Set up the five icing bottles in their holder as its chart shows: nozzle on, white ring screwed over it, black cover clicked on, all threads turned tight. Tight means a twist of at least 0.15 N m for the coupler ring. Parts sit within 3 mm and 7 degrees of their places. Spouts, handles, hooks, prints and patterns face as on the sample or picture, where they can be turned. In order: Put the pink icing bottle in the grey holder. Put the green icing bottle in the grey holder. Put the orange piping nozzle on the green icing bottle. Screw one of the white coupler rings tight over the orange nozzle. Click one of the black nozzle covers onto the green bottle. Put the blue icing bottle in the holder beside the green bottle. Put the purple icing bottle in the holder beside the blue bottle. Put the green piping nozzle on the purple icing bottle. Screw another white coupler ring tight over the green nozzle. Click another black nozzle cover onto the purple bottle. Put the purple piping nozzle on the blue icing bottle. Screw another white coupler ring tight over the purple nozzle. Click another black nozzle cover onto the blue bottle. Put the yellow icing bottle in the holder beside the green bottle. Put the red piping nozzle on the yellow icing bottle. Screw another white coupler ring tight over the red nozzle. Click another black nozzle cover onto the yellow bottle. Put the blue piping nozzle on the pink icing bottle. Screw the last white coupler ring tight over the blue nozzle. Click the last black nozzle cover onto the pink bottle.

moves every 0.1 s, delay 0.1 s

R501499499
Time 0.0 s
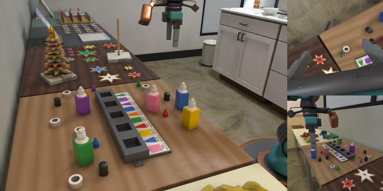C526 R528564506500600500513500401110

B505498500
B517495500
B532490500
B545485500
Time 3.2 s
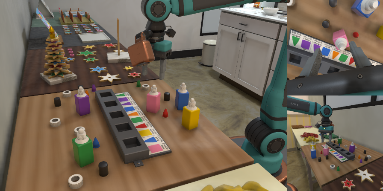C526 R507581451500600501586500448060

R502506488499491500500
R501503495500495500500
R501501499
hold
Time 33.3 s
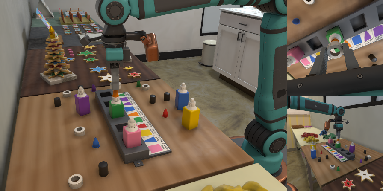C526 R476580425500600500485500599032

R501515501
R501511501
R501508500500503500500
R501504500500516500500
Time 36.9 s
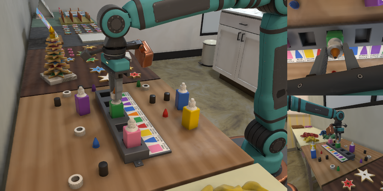C526 R476588426500600500449500586032

R501500501500442500500
R501498501500437500500
R501498501500435500500
R501498500500435500500
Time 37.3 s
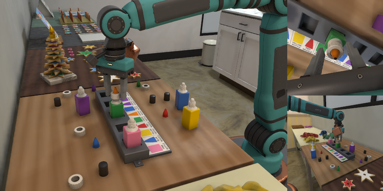C526 R476588426500600500407500538047

R501498500500435500500
R501498500500435500500
R501498501500435500500
R501499501499435500500
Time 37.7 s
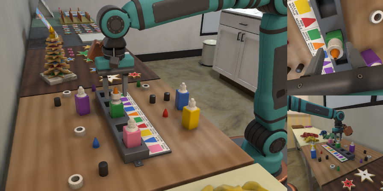C526 R476588425500600500410500456047

R501498501499435500500
R501498501499435501500
R501498500500435501500
R501499500500436501500
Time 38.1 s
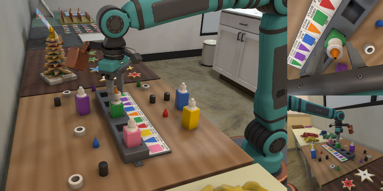C526 R476588426501600500472500404047

R501499500500435500500
R500499501500435500500
R501498501499435500500
R501498501499436500500
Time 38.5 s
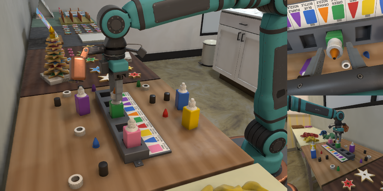C526 R476588425500600501552501415047

R501498501500436499500
R500499501500435500500
R500499500500435500500
R501499500500435500500
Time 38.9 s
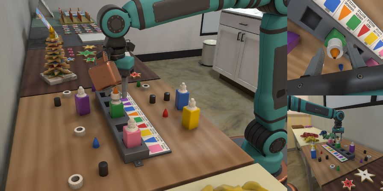C526 R476588426500600500598500481047

R501498500500435500500
R501499501500435499500
R501499501500435499500
R501499501500435500500
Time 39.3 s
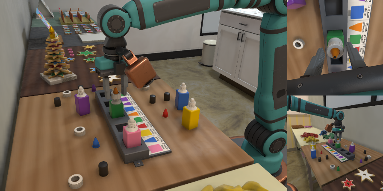C526 R476588426500600500573500568047

R501498500500437500500
R501498500500443500500
R500499500501452500500
R500499500501470500500
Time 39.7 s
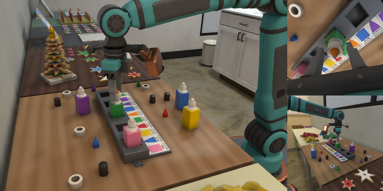C526 R476588426500600500513500599047

R501498501500486500500
hold
hold
R501499500
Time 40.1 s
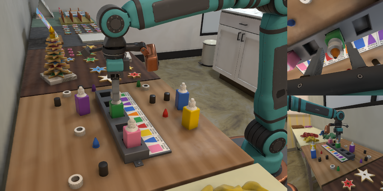C526 R476587426500600500485500599047

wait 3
R501499500
hold
hold
R501499501500516500475
